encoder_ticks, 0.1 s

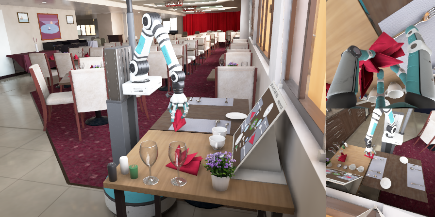R joints 35 24 126 0 30 -41, 402 -238 117, 0 0 -100, 99 11 0, 48, tips 0 -34 145, 90 -29 145, 21 27 146, -16 22 145, -89 -29 145. Torso joints 674. Base. Camera 759 -1760 659, -28 91 -30, 96 28 -4
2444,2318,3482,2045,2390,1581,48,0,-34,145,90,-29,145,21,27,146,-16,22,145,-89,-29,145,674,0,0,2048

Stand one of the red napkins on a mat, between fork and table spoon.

2390,2301,3511,2045,2378,1527,33,0,-28,144,90,-29,145,18,23,144,-14,18,143,-90,-29,145,674,0,0,2048
